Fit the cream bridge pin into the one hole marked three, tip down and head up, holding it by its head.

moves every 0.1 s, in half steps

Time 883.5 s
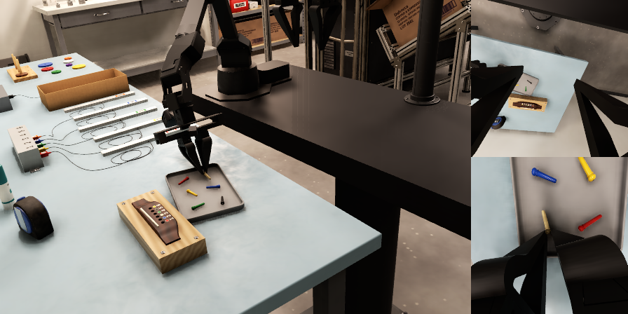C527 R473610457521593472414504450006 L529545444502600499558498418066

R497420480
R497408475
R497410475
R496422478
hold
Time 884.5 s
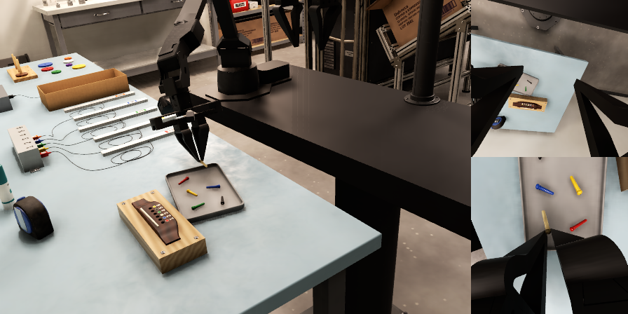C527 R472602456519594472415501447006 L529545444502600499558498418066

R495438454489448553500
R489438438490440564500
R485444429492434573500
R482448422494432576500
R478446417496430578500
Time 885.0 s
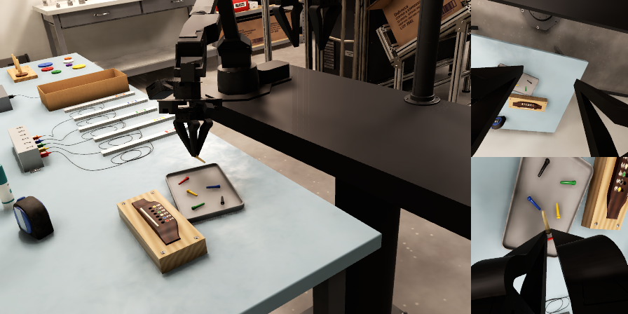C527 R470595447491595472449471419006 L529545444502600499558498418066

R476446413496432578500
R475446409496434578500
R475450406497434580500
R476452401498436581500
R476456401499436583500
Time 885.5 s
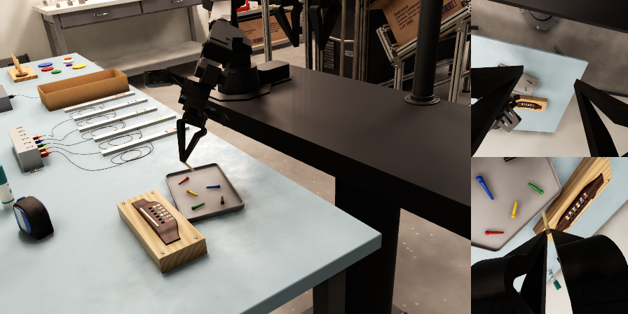C527 R465590431459583461509461408006 L529545444502600499558498418066

R477458402499438583500
R477460405501442582500
R478460407500446580500
R482466416499454573500
R484470428499460563500
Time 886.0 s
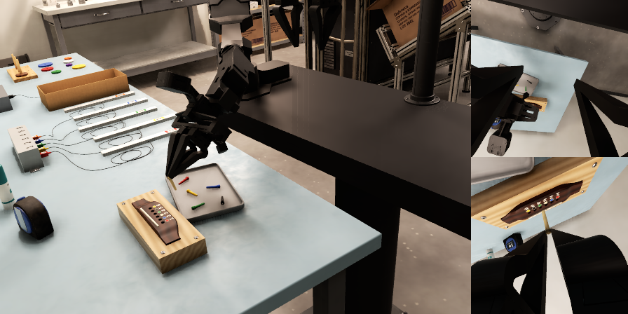C527 R460588414440557444559484421006 L529545444502600499558498418066

R481476444499474546500
R478478457497484530500
R479478471
R478474481
hold
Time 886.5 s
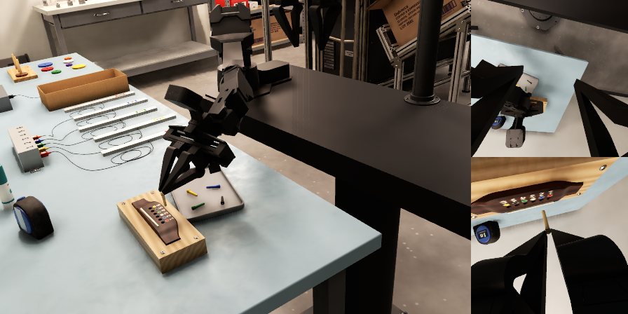C527 R458591407437546438570499428006 L529545444502600499558498418066

R488468491
hold
hold
R487472492494500505500
R480476493493500508500
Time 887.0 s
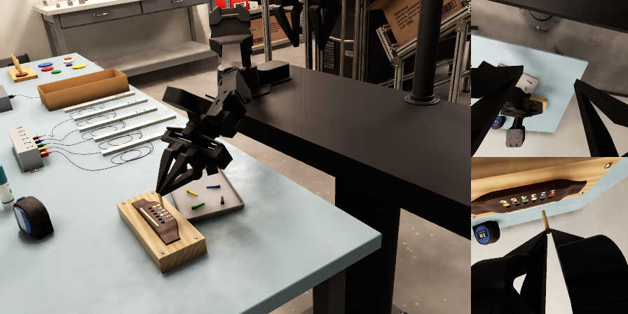C527 R457591407437546438570499428006 L529545444502600499558498418066

R475480493494500509500
R475482493
R479480496
R486478495
hold
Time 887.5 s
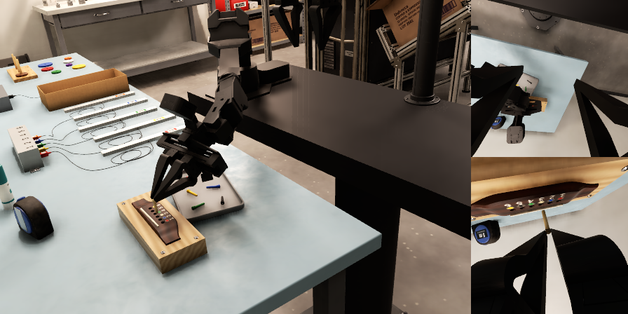C527 R454593407435544438570502428006 L529545444502600499558498418066

R494474495
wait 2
R498464497494500502500
R502454499492500503500
hold
R503460498
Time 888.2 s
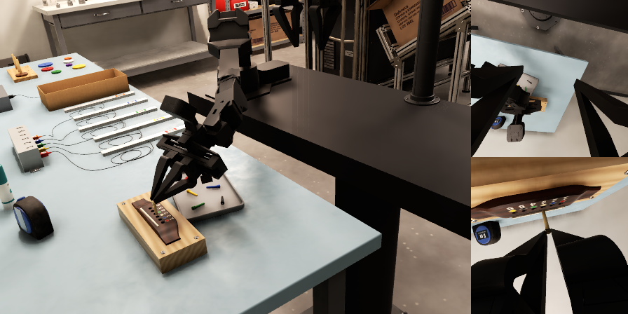C527 R454595407435544438570502428006 L529545444502600499558498418066

R503472498494500502500
R505490496496498501500
R505496496497498500500
R506496495
R505496496
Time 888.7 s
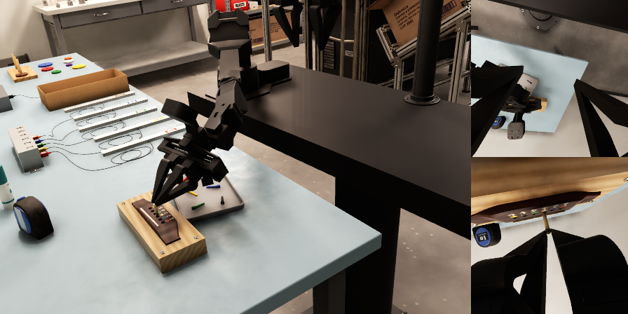C527 R454596407435544438570502429006 L529545444502600499558498418066

hold
hold
R502486496
R502488493494502499500
R502496493
R504502495496502498500
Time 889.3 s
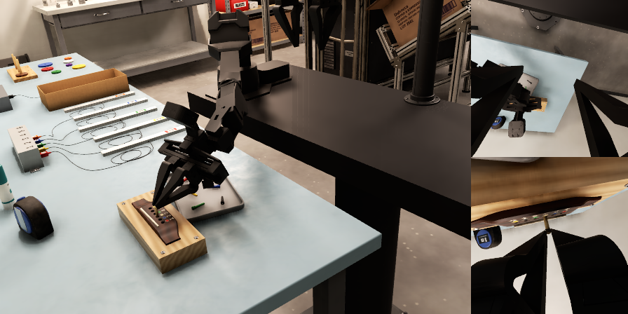C527 R454597407435544438570502428006 L529545444502600499558498418066

R504506495
R505510496499500498500
R505510496
R504516499499500496500
R506524501
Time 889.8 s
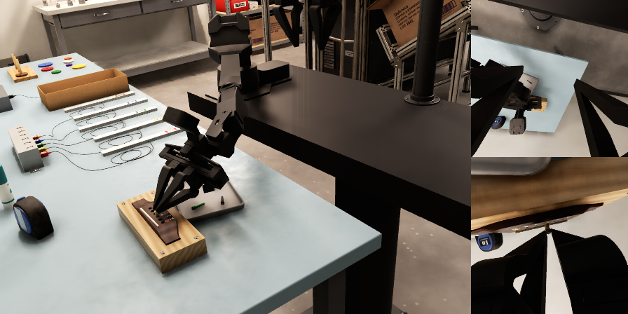C527 R454599407435544438569502428006 L529545444502600499558498418066

R507530502501500494500
R508536504504500495500
R508542504
R508540504
hold
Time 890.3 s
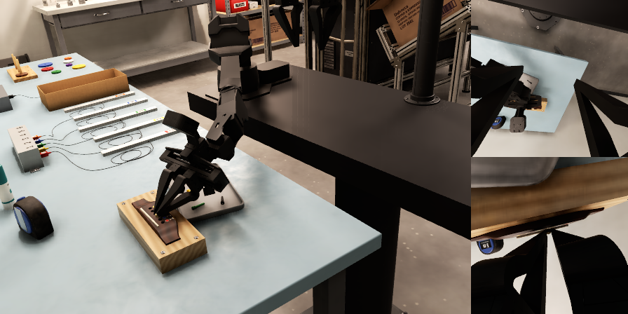C527 R454601407435544438569501428006 L529545444502600499558498418066

hold
R504498499499500498518
R502468496496500501500
R499462496494500502500
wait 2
R492458499
R494448499
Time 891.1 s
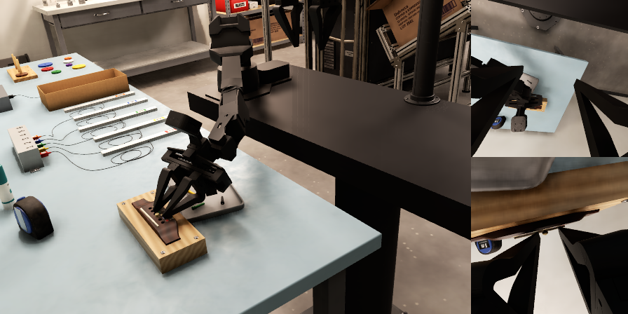C527 R455601407435543437570501429024 L529545444502600499558498418066

R500434500494502502508
R506418505493502500500
R514398509491500502514
R528376514
R539362519
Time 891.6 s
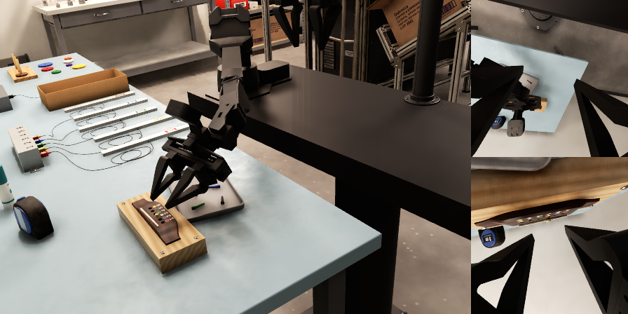C527 R456595410435544439569502428040 L529545444502600499558498418066

R544364522
R542374523
R534394522
R525412517
R516426511
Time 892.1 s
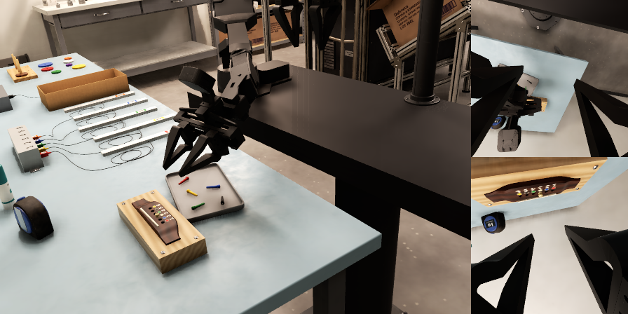C527 R462585414435544438570502428040 L529545444502600499558498418066

hold
hold
hold
hold
hold
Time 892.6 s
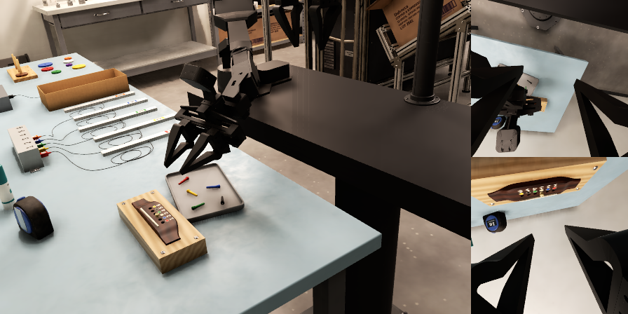C527 R463585415435544438569502428040 L529545444502600499558498418066

hold
hold
hold
hold
hold
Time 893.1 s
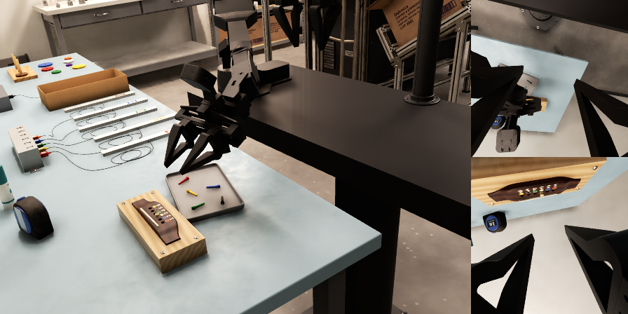C527 R463585415435544438569502428040 L529545444502600499558498418066

done
